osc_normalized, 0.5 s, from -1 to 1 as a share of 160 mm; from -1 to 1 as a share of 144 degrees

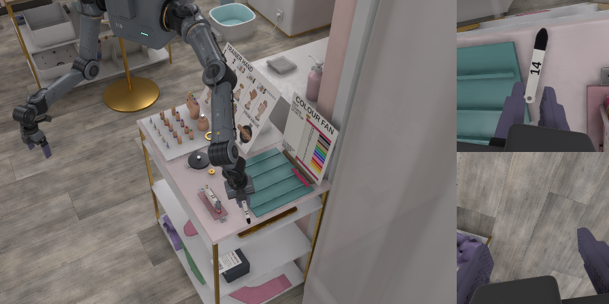R 526 -261 697, 0 0 -100, 0 -100 0, 94. L 417 709 833, -18 10 -98, 63 -76 -19, 20. Base. Camera 1297 1164 2097, -60 -36 -71, -51 86 0

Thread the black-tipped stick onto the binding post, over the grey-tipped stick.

[0.000, 0.000, 0.000, 0.000, 0.000, 0.000, -1.00, -0.001, 0.007, -0.038, 0.000, 0.000, 0.000, 0.58, 0.000, 0.000, 0.000]
